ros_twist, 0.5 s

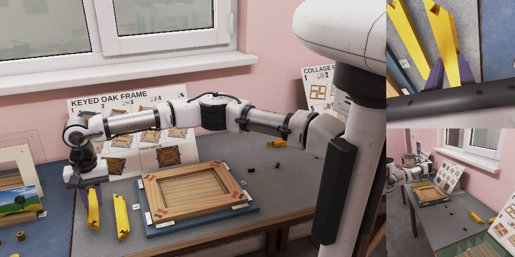R 570 572 59, 0 1 -100, -1 100 1, 25. Base. Camera -177 466 613, 87 -23 -44, -28 -96 -5

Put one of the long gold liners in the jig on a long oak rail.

twist: {linear: {x: -0.015, y: -0.126, z: 0.029}, angular: {x: 0.00, y: -0.01, z: -0.61}}
gripper: {position: 0.000}
cmd_vel: {linear: {x: 0.000, y: 0.000}, angular: {z: 0.000}}
